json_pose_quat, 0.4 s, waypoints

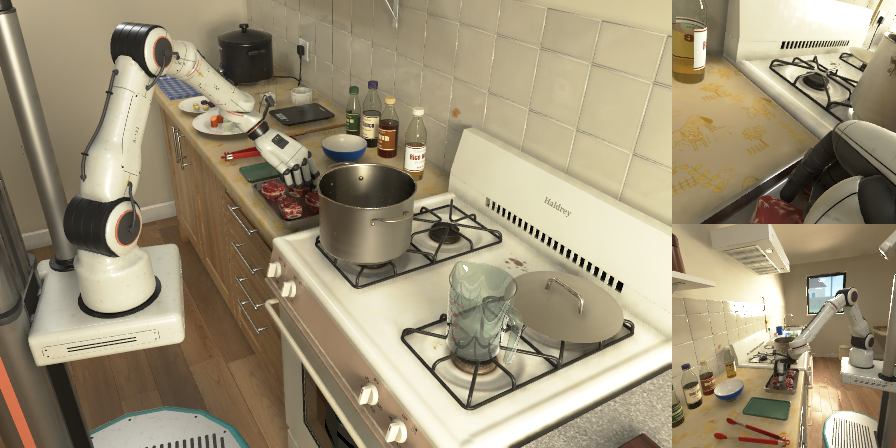R 541 412 28, 22 21 -95, 68 -74 0, 42, tips 21 23 177, 22 110 178, 9 62 105, -14 57 94, -30 56 84. Base. Camera 256 -1072 793, 22 83 -51, 97 -25 0
{"arm": {"position": [0.541, 0.412, 0.028], "rotation": [0.056, -0.921, -0.358, -0.142], "gripper": 0.042, "thumb": [0.021, 0.023, 0.177], "index": [0.022, 0.110, 0.178], "middle": [0.009, 0.062, 0.105], "ring": [-0.014, 0.057, 0.094], "little": [-0.030, 0.056, 0.084]}, "base": [0.000, 0.000, 0.000]}

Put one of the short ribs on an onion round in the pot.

{"arm": {"position": [0.540, 0.411, 0.019], "rotation": [0.056, -0.920, -0.361, -0.141], "gripper": 0.040, "thumb": [0.021, 0.025, 0.177], "index": [0.022, 0.108, 0.178], "middle": [0.009, 0.062, 0.106], "little": [-0.030, 0.056, 0.085]}}
